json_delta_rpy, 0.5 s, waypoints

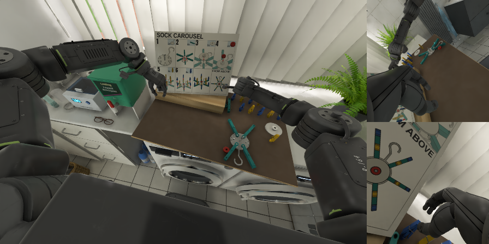R 754 -164 97, 34 -8 -94, 91 -21 35, 25, tips 13 20 104, 20 58 105, 5 58 105, -8 34 56, -18 33 50. L 523 218 184, 0 -1 -100, -1 100 -1, 14, tips 12 -21 104, 12 -58 105, 6 -36 62, -8 -34 55, -18 -33 50. Base. Head 13 54. Camera 126 17 571, 57 13 -81, 22 -98 0

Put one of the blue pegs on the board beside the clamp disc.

{"right": {"position": {"x": -1.3, "y": -0.8, "z": -46.2}, "rotation": {"roll": 0.0, "pitch": 0.1, "yaw": -0.5}, "grip": 0.32, "thumb": {"thumb_x": -0.4, "thumb_y": -0.4, "thumb_z": 0.4}, "index": {"index_x": 0.0, "index_y": -0.2, "index_z": -0.5}, "middle": {"middle_x": 0.0, "middle_y": 0.2, "middle_z": 0.1}, "ring": {"ring_x": 0.0, "ring_y": -0.2, "ring_z": 0.3}, "little": {"little_x": 0.3, "little_y": -0.2, "little_z": 0.4}}, "left": {"position": {"x": -0.2, "y": -0.1, "z": 0.1}, "thumb": {"thumb_x": 0.0, "thumb_y": -0.4, "thumb_z": 0.0}, "index": {"index_x": -0.1, "index_y": 0.2, "index_z": -0.1}, "middle": {"middle_x": 0.0, "middle_y": -0.1, "middle_z": 0.2}, "ring": {"ring_x": 0.0, "ring_y": 0.2, "ring_z": -0.7}, "little": {"little_x": 0.1, "little_y": -0.1, "little_z": 0.0}}, "base": {"forward": 0.0, "left": -0.1, "turn_left": 0.0}}
